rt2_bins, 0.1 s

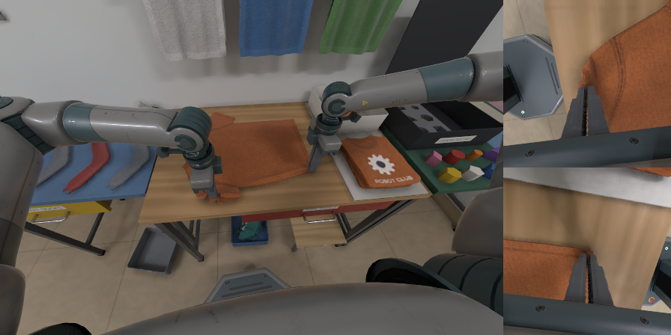R 486 -298 26, -7 0 -100, -100 6 7, 5. L 422 59 45, 0 0 -100, 100 -6 0, 4. Base. Camera 129 -14 537, 60 -10 -79, -17 -99 0

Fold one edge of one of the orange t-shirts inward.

0 129 128 131 128 132 128 242 132 128 134 128 128 128 255 128 128 128
